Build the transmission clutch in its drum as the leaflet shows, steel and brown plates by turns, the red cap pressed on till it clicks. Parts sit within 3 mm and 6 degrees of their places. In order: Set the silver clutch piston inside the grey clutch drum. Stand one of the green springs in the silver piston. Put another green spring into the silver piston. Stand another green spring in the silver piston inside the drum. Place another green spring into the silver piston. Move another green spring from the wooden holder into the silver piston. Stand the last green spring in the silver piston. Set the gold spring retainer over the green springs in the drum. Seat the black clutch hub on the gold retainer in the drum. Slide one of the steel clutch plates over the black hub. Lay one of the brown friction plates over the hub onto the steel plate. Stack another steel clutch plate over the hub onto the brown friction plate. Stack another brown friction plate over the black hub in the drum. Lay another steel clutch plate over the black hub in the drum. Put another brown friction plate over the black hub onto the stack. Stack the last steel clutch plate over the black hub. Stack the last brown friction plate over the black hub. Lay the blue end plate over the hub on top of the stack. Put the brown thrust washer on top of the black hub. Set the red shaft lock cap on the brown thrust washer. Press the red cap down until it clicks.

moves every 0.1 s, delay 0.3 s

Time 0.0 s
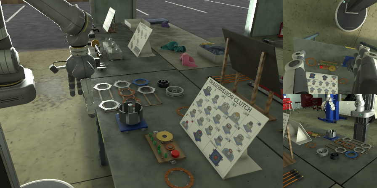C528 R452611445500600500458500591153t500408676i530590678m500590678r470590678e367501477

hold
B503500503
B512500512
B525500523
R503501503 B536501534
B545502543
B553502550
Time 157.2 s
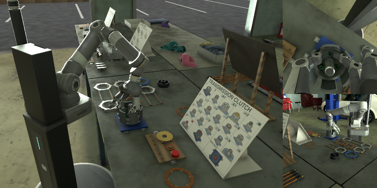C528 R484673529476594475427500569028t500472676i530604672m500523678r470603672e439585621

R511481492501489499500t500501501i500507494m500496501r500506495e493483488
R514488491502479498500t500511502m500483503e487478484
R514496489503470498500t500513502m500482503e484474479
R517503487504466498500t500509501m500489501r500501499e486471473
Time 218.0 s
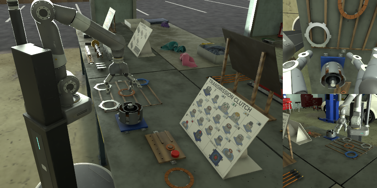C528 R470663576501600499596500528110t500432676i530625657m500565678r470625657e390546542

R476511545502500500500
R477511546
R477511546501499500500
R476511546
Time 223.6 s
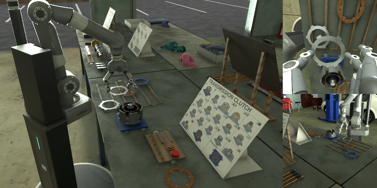C528 R471658573501600502596498529099t500437676i530596676m500558678r470601674e387547540

R527497452
R526501453
R521507462
R515513473
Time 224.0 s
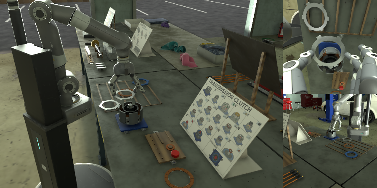C528 R482655551501600502596498529099t500437676i530596676m500558678r470601674e390546541

R509517484
R504517493
R501510498
hold
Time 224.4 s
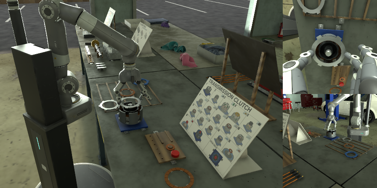C528 R490660536501600501596499529099t500437676i530596676m500558678r470601674e402545546

hold
R500500500500500500500
R500501500500500501500
R500501500
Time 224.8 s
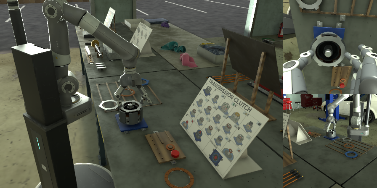C528 R490663535502600501596498529099t500437676i530596676m500558678r470601674e404545547

R500502500
R499503500
R500505500
R500506500
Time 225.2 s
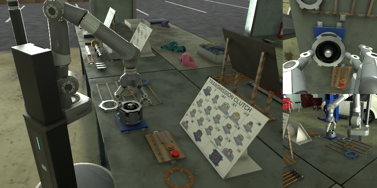C528 R490663535501600501596499529099t500437676i530596676m500558678r470601674e405545547

R500506500
hold
hold
hold
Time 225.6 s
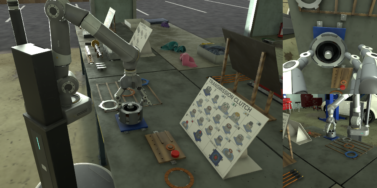C528 R490666535501600501596499529099t500437676i530596676m500558678r470601674e406545548

R500500500t500507500i500502499m500489500r500503498
Rt500502500i500513493m500496500r500513491
Rt500496500i500520488m500505500r500521485
Rt500495500i500521486m500508500r500519487
Ri500517487m500508500
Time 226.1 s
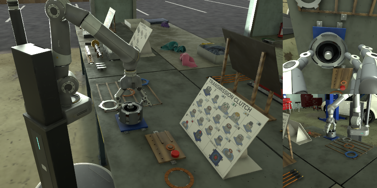C528 R490666535501600501596499529099t500437676i530596675m500559678r470601674e407545548

Rr500507494
Ri500505496m500501500r500506495
hold
Ri500501500
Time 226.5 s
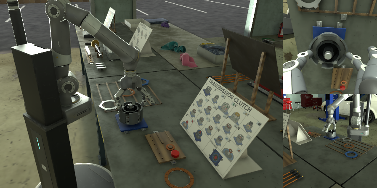C528 R490666535501600501596499529111t500432676i530619661m500566679r470619662e407545548

hold
hold
R499489502t500505500m500496500
R499479507
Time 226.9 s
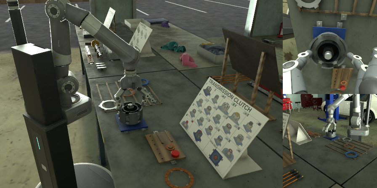C528 R490666535501600501596499529112t500432676i530625657m500567678r470625657e407545548

R497478518m500496500
R495483530m500496500
R494493541t500502500
R493502547t500498500m500499500
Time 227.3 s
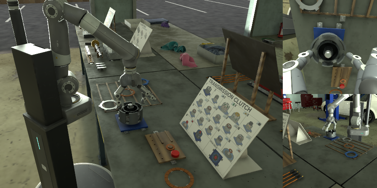C528 R490662536501600501596499529106t500434676i530625657m500564678r470625657e403545547

R493507548t500503500i500499501m500494500r500498501
R493510547t500502500i500500499m500499500r500499500
R492512547t500505500i500499500m500494500r500499501
R492514547t500501500i500502498m500502500r500502499
